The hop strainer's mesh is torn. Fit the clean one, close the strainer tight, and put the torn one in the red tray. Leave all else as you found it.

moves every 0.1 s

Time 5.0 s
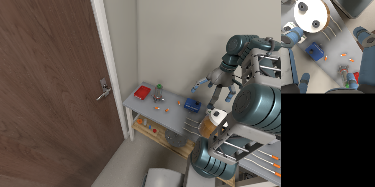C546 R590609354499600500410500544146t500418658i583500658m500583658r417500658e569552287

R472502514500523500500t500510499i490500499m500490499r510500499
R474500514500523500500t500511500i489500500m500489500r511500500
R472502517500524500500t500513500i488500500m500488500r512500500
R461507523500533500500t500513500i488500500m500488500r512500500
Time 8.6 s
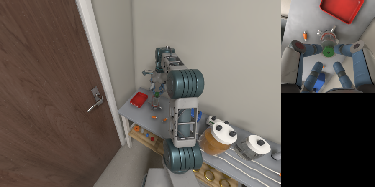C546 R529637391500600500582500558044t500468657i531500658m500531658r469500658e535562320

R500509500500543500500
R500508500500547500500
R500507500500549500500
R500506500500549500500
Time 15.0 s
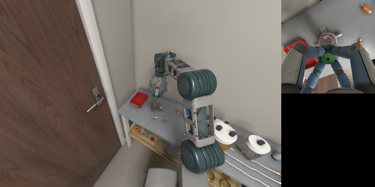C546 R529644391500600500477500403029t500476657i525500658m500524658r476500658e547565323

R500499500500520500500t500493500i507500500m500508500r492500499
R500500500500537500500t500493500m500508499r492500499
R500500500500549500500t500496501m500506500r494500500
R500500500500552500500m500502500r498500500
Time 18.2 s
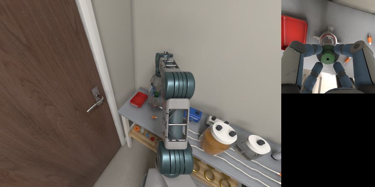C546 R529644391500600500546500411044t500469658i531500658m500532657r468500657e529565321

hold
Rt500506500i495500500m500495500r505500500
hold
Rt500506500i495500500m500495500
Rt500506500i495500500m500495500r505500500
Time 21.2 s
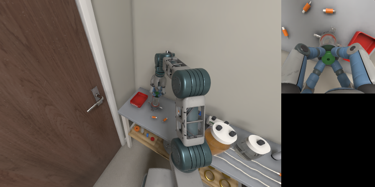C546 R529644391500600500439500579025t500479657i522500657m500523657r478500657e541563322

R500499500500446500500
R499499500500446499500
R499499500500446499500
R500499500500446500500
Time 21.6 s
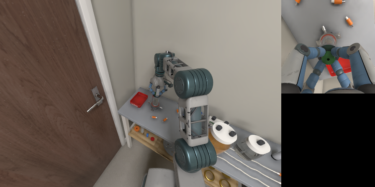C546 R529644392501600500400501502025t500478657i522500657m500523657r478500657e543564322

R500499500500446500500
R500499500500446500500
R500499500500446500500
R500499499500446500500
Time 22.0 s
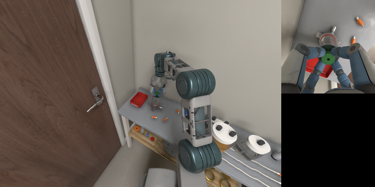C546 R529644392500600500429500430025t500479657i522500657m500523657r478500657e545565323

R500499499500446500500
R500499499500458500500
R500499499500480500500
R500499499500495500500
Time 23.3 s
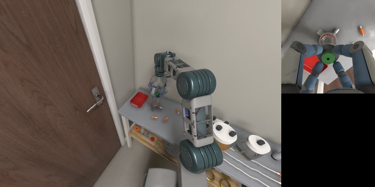C546 R529643392500600500434500425044t500468658i531500657m500531657r469500657e546565323

R501500500500553500500
R500500500500553500500
R500500500500553500500
R500500500500553500500
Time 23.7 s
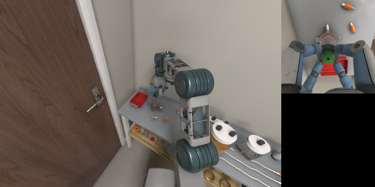C546 R529643392500600500400500493045t500468658i532500657m500532657r468500657e544564322

R500500500500553500500
R500500500500553500500e491498498
R500500500500553500500
R500499500500552500500
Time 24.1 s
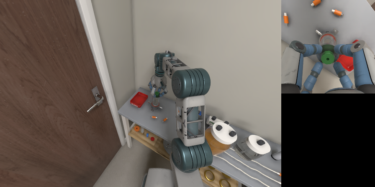C546 R529644392500600500419500558045t500468658i532500657m500532657r468500657e541563322

R501499500500552500500
R501500500500553500500
R500501500500553500500
R499500500500553500500
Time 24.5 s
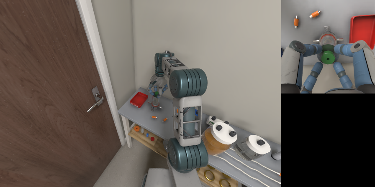C546 R529644392500600500484500599045t500468658i532500657m500532657r468500657e538563322

R500500499500553500500
R500500499500553500500
R500500500501553500500
R500500500501553500500
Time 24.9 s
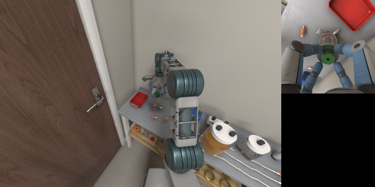C546 R529644392500600500558500581045t500468658i532500657m500532657r468500657e535563321

R500500500500552500500
R500500500500552500500
R500500500500553500500
R500499500500553500500
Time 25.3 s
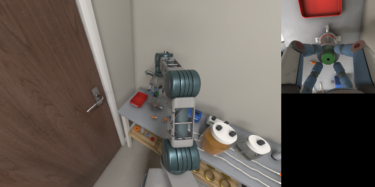C546 R529644391500600500600500507045t500468658i532500657m500532657r468500657e533563321

R500499500500553500500
R500500500500553500500
R500500500500553500500
R500500500501553500500
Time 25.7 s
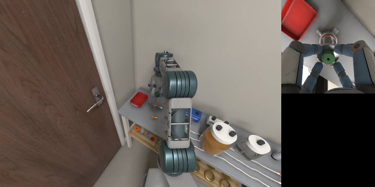C546 R529643392500600500575500434045t500468658i532500657m500532657r468500657e531564321

R500500500501549500500
R500500499500531500500
hold
hold
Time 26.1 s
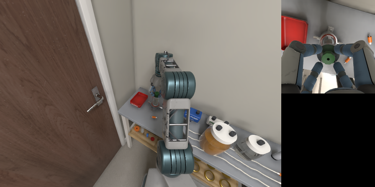C546 R529644391500600500546500411045t500468658i532500657m500532657r468500657e530565321

hold
Rt500506500i495500500m500495500r504500500
hold
Rt500506499m500495500r504500500
Rt500506499i495500500m500495500r504500500
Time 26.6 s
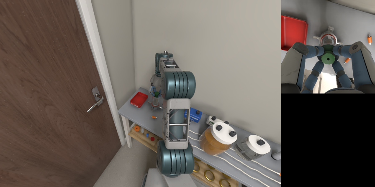C546 R529644391500600500546500411034t500475657i527500657m500527657r472500657e530565321

Rt500505500i495500500m500495500r504500500
Rt500504500m500495500r504500500
Rt500498500i495500500m500495500r504500500
Ri501500500m500500499r504500501
R500500500t500501499i499500499m500498499r499500500
Rt500508498i491500496m500490496r508500497
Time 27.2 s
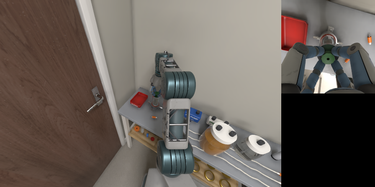C546 R529643391500600500546500411030t500475657i525500658m500524658r476500658e530565321

Rt500513495i483500492m500483492r514500492
Ri483500492m500483492r516500492
R500499500500497500500m500483492
R500499500500478500500i484500493r514500493
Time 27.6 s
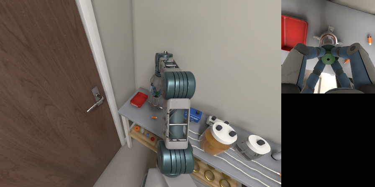C546 R529644392500600500546500411026t500478657i523500657m500523657r478500657e530565321

R500499500500458500500
R500499500500448500500t500511495i483500492m500482492r515500493
R500499500500446500500t500513494i481500491m500480490r517500492
R500499500500446500500t500514493i479500489m500478488r519500490
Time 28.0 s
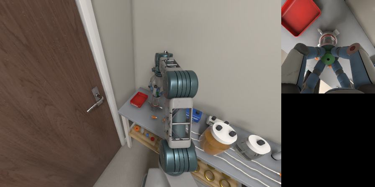C546 R529644391500600500593500463025t500478657i522500657m500522657r478500657e532564321

R500499500500446500500t500515493i478500489m500477488r520500490
R500498500500446500500
R500498500500446500500
R500498500500446500500e503500501
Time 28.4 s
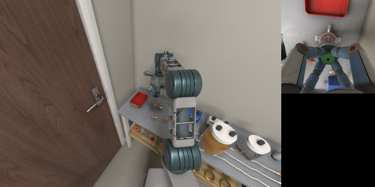C546 R529644391501600500591499541025t500478657i522500657m500522657r478500657e534563321

R500498500500446500500
R500498500500446500500
R500498500499446500500
R500498500499446500500
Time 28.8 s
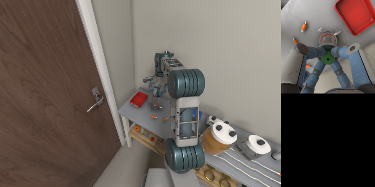C546 R529643391500600500535500594025t500478657i522500657m500522657r478500657e536563321

R500498500500446500500
R500498500500446500500
R500498500500446500500
R500498500500446500500
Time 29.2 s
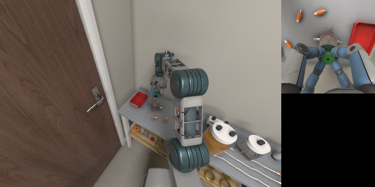C546 R529643391500600500457500590025t500478657i522500657m500522657r478500657e539563321

R500497500500446500500
R500497500500446500500
R500498500500446500500
R500497500500446500500
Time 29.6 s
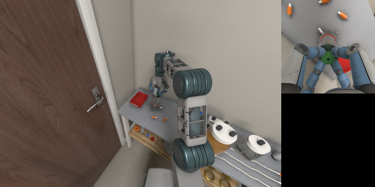C546 R529643391500600500405500532025t500478657i522500657m500522657r478500657e542563322

R500497500500446500500
R500497500500446500500
R500497500500446500500
R500497500500446500500
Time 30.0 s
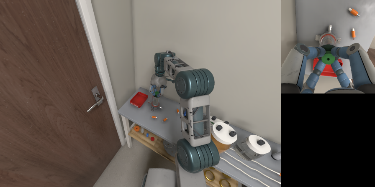C546 R529643391500600500411500454025t500478657i522500657m500522657r478500657e544564322

R500497500500446500500
R500497500501446500500
R500497500501450500500i478501488m499476487r519501490
R500497500500468500500
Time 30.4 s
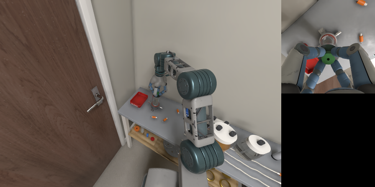C546 R529643392501600500469500405025t500478657i522500657m500522657r478500657e546565323

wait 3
R500500500500500500500i478501488m499476487r519501490
Ri478501488m499476487r519501490
Ri478501489m499477488r519501491
Ri478501489m499477488r519501491
R500500500i478501488m499476487r519501490
Ri478502488m499476487r519502490
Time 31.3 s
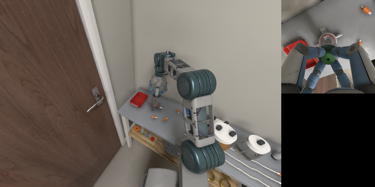C546 R529643392501600500480500402025t500478657i522500657m500522657r478500657e546565323

Ri478502488m499476487r519502490
Ri478502489m499476488r519502491
Rt500511495i484501492m499483492r513501494
R500498500t500503499i495500498m500495498r504500498
R500497500500502500500t500499500i501500500m500501500r499500500
R500497500501507500500t500497500i503500500m500503500r497500500
R500497500501515500500t500495500i505500500m500505500r495500500
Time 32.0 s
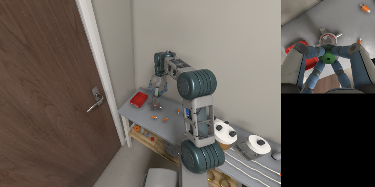C546 R529643392501600500473501404031t500476657i525500658m500525658r476500657e546565323

R500499499500531500500t500491500i508500499m500508499r491500500
R500501499500545501500t500493500i506500500m500506500r494500500
R500500500500551500500t500496500
R501499500500553500500
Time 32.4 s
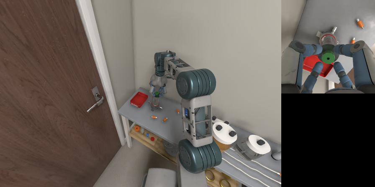C546 R528642392500600500420500440044t500468657i531500657m500531657r469500657e545564322

R500500500500553500500
R500501500500553500500
R500500500500553500500
R500500500500553500500
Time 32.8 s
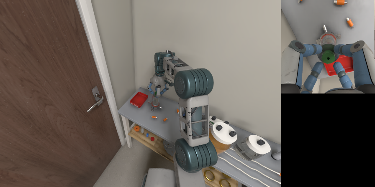C546 R529643392500600500400500505044t500468657i531500657m500531658r469500657e543564322

R500500499500553500500
R500500499500553500500
R500500500500553500500
R500500501500553500500
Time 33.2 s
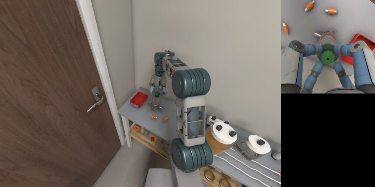C546 R529643392501600500441500581044t500468657i531500657m500531658r469500657e541563322

R500500500500553500500
R500500500500553500500
R500500500501553500500
R500500500501552500500
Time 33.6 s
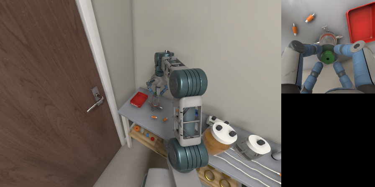C546 R529643392501600500516500599044t500468657i531500657m500531658r469500657e538563322

R500500500500552500500
R501500500500553500500
R501501500500553500500
R500500499501553500500
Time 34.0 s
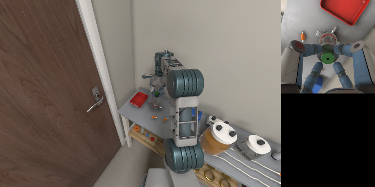C546 R529643392500600500581500559044t500468657i531500657m500531658r469500657e536563321

R500500500501553500500
R500500500500553500500
R500500500500553500500
R500500500500553500500
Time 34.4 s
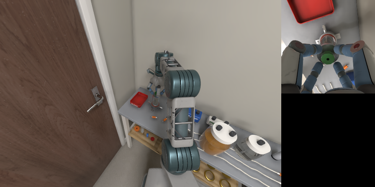C546 R529643392500600500599500484044t500468657i531500657m500531658r469500657e533564321

R500500500500553500500
R500500500500553500500
R500500500501553500500
R500500500501548500500
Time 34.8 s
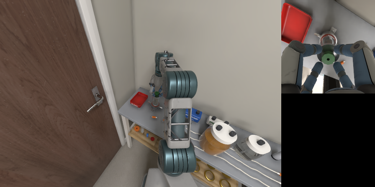C546 R529643392500600500559500419044t500468657i531500657m500531658r469500657e531564321

R500500499500529500500
hold
hold
Ri499500500m500499500
Rt500504500i495500500m500495500r504500500
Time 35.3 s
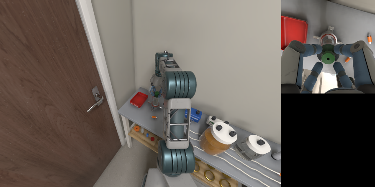C546 R529643391500600500545500411044t500468657i531500657m500531658r469500657e530564321

hold
Rt500504500i495500500m500495500r504500500
Rt500504500i495500500m500495500r504500500
Rt500504500i495500500m500495500r504500500
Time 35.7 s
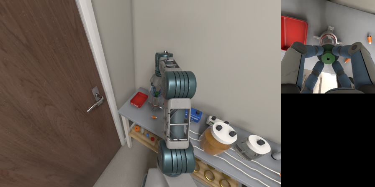C546 R529643391500600500545500411034t500473657i526500657m500526658r473500657e530564321

Rt500504500i495500500m500495500r504500500
Rt500504500i501500500m500499500r504500500
Rt500501500i498500499m500498499r500500501
Rt500505497i489500495m500489495r508500496
Rt500510495i482500492m500482492r515500493
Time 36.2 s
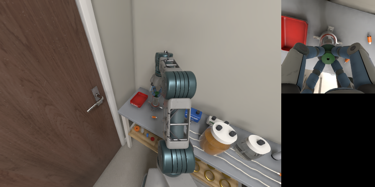C546 R529643391500600500545500411028t500476657i523500657m500523658r477500657e530564321

R500500500500486500500i482500492m500482492r516500492
R500499500500465500500r514500493
R500499501500451500500m500484492
R500499501500446500500t500511495i482500491m500482491r516500492
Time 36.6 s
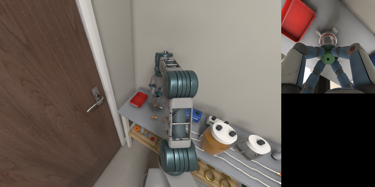C546 R529643392500600500584500446026t500477657i523500657m500522657r477500657e531564321

R500499500500445500500t500512495i479500490m500479490r519500491
R500499500500446500500t500513494i478500489m500477488r521500489
R500499500500446500500
R500499500500446501500
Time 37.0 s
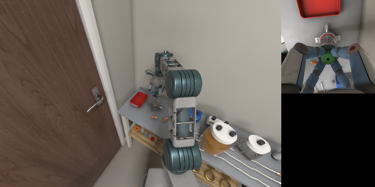C546 R529643391501600500597499523026t500477656i522500657m500522657r478500657e534563321

R500498500500446501500
R500498500500446500500
R500498500500446500500
R500498500499446500500
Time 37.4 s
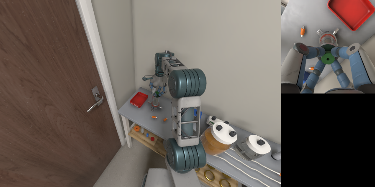C546 R529643392500600500551500586026t500477657i522500657m500522657r478500657e537563321

R500498500499446500500e502500501
R500498500500446500500
R500498500500446500500
R500498500500445500500
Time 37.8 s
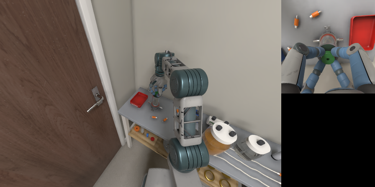C546 R529643392500600500473500596026t500477657i522500657m500522657r478500657e538563322

R500498500500446500500
R500498500500446500500
R500498500500446500500
R500497500500446500500
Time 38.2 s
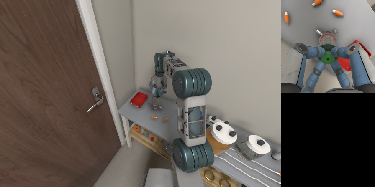C546 R529643392500600500412500548026t500477657i522500657m500522657r478500657e541563322

R500497500500446500500
R500498500500446500500
R500497500500446500500
R500497500500446500500
